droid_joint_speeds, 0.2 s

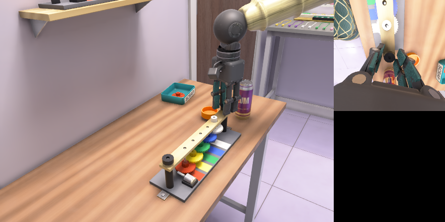R joints 139 33 49 108 -53 -72 156, 680 -125 107, 0 0 -100, 98 -22 0, 35. Torso joints 399. Camera 294 456 488, 65 -57 -50, -69 -72 -6

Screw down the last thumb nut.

[0.00, 0.01, 0.01, 0.00, 0.00, -0.01, -0.03, 0.69, 0.000]
